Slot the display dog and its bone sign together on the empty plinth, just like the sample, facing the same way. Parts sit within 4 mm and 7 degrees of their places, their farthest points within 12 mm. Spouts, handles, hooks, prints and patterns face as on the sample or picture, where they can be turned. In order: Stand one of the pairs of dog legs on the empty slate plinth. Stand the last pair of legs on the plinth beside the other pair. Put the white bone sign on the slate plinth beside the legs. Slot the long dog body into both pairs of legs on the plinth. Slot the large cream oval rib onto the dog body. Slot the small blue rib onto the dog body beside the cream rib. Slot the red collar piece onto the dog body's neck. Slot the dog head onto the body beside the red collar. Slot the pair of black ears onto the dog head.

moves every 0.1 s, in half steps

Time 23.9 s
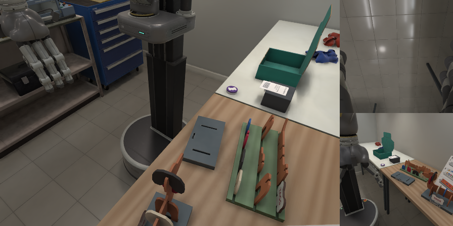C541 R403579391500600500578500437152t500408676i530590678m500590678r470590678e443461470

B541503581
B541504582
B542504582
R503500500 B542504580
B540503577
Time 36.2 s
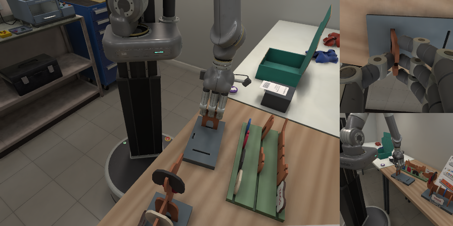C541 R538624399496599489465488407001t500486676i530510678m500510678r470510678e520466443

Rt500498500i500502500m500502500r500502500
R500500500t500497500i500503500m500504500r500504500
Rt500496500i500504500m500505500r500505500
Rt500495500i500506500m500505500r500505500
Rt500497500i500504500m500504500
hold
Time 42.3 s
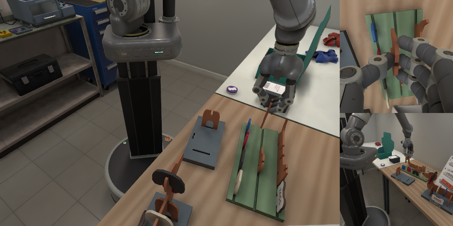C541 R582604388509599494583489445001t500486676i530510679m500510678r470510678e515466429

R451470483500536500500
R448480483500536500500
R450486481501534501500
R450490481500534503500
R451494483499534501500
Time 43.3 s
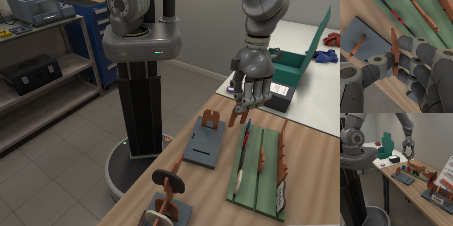C541 R554598378503599490530489405001t500486676i530510679m500510678r470510678e504458435

R450502481500534500500
R448504483499534501500
R451508483499534501500
R451512483500536500500e504502502
R450516481500536500500
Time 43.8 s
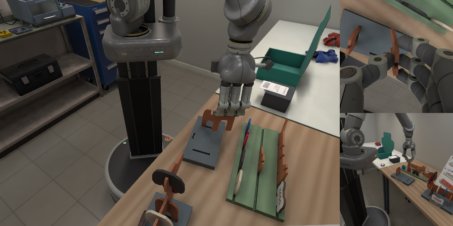C541 R540600373500599489497489401001t500486676i530510679m500510678r470510678e503458435

R450524481500534500500
R450534481499534501500
R455554484500530503500
R464568488500526500500
R478560494500516500500
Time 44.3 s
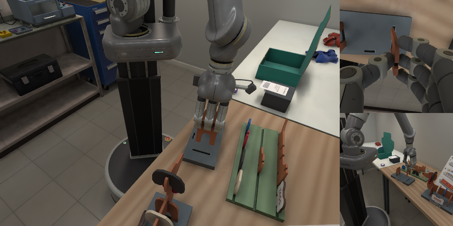C541 R528613369496599490467489406001t500486676i530510679m500510678r470510678e509463428

R489542497500506500500
R497520500
R499506501
hold
hold
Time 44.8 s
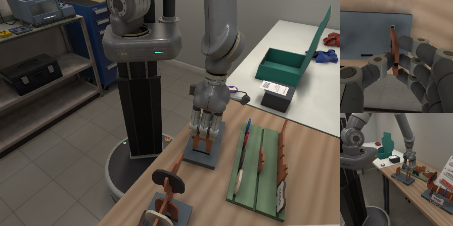C541 R526618368496599490464489407001t500486676i530510679m500510678r470510678e512466424

hold
hold
R501508499499500499500
R503514497
R501516499
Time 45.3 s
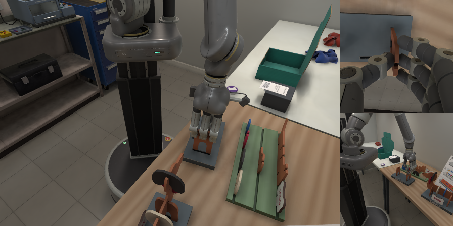C541 R527620368496599489464489407001t500486676i530510679m500510678r470510678e512466423

R500514500
R499512499
R499512499
R500512500
R501512501
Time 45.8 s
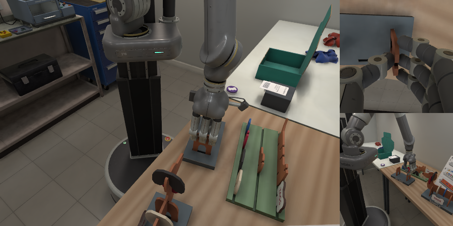C541 R527624368496599489464489407001t500486676i530510679m500510678r470510678e514469421

hold
R500502500
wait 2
Rt500509496i500494497m500496498r500495498
Rt500503499i500498499m500499499r500498499
R500500500t500499500i500501500m500501500r500501500
Rt500498500i500502500m500502500r500502500
Rt500497500i500503500m500503500r500503500
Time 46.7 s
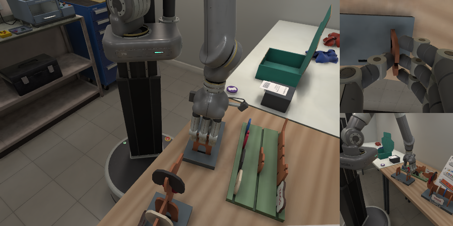C541 R527624368496599489464489407003t500485676i530511679m500512678r470512678e514469420

R500496500t500496500i500504500m500504500r500504500
R500480500t500495500i500506500m500505500r500505500
R501462499
R510446490500492500500t500495500i500506500m500506501r500506500
R522440479500480500500t500497500
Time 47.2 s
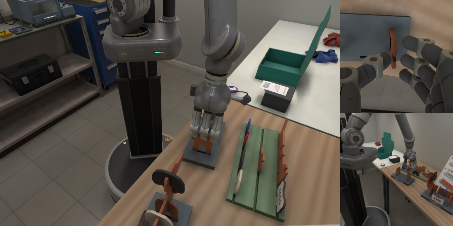C541 R528617367497599489467489406014t500479676i530518679m500517678r470517678e511465425

R533456471500470500500m500503500
R538476464500466500500
R541490462500464500500
R541496462500464500500i500500499
R542498463500464500500
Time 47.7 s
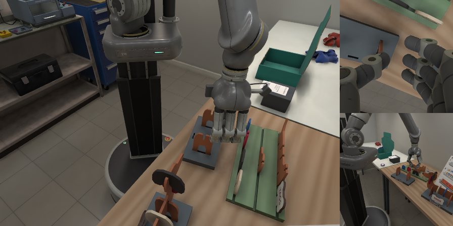C541 R538610358500599489498489401019t500478676i530521679m500520678r470521678e508465421

R542500463500464500500
R539500463500464500500
R539500463500464500500
R539500463501464499500
R539500463500464497500
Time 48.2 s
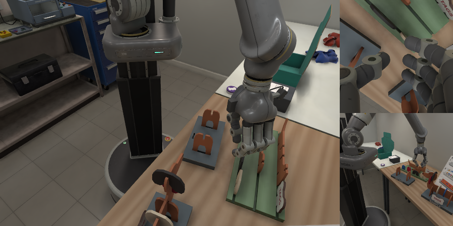C541 R549610348503599490533490406019t500478676i530520678m500520678r470521678e510470412

R539500463499464499500
R539500463500464500500
R542500463500466500500
R541502462499466499500
R539504463499464499500
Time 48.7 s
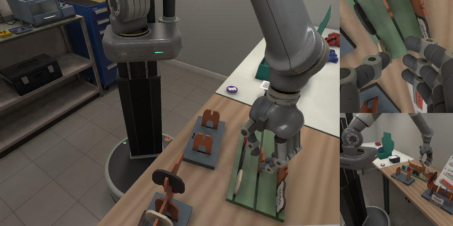C541 R561610337506599492563490423019t500478676i530520678m500520678r470521678e511477403

R539504463500464500500
R541506464500464500500
R539508463500464497500
R538514464500466497500
R535520467499468499500
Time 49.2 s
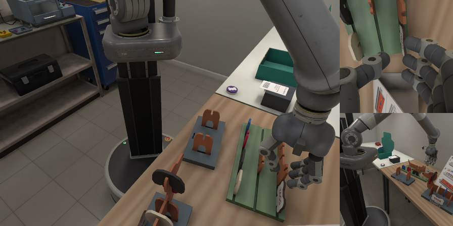C541 R572612327509599495585490449019t500478676i530520678m500520678r470521678e513488393

R528526477499476499500
R516526485500486500500
R507516493500494500500
R501504499499498499500
hold
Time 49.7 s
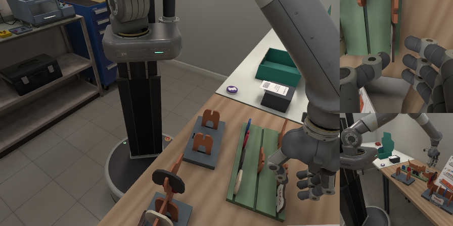C541 R576618323510599496591489460019t500478676i530520678m500520678r470521678e515495388

hold
hold
hold
R499500499
hold
hold
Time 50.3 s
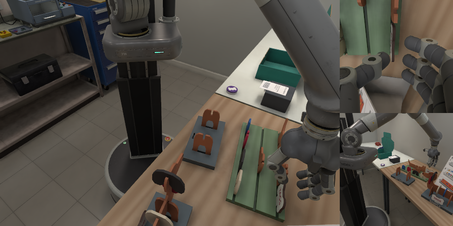C541 R576617323510599496591489460019t500478676i530520678m500520678r470521678e515495388

hold
R500514500
R500528500
R500538497
R500538497
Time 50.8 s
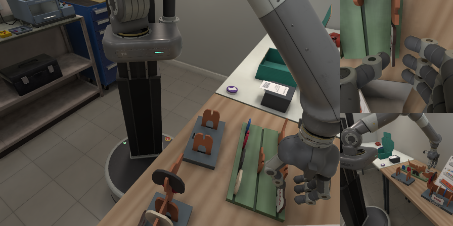C541 R576624323510599496591489460019t500478676i530520678m500520678r470521678e516498387

R500538500
R499536501t500505500i500497500m500496500r500495500
R499534501t500506500i500496500m500495500
R500530500i500496500r500494500
R500526500t500506500i500496500m500495500r500494500
